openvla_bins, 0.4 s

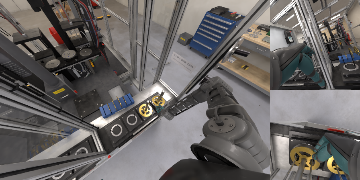R 255 164 937, -15 -57 81, 5 81 59, 2, tips 13 40 123, 18 57 126, 3 56 127, -13 51 120. L -141 534 498, -33 -10 94, 67 68 31, 96, tips 15 12 123, 21 -106 124, 4 -106 125, -13 -107 122. Base. Camera 986, 0 -53 -85

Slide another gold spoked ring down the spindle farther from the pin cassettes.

130 136 123 128 128 128 49 129 122 128 129 135 128 128 136 128 128 136 129 128 128 128 128 128 128 255 128 128 128 128 128 128 128 128 128 128 128 128 128 128 128
